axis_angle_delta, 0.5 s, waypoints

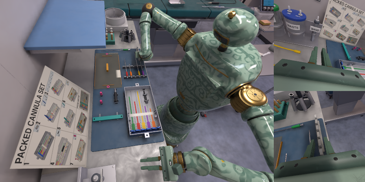R 322 -418 44, -16 -72 -67, -98 21 0, 30. L 605 305 147, 85 -30 -43, -29 -95 9, 14. Base. Camera 698 327 727, -27 -51 -82, -93 36 9

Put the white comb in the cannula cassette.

right position: 0.0 0.0 0.0
left position: -2.8 -0.6 -2.2; rotation: 0.55 0.71 -0.43 22.8
base: 0.0 0.0 0.0
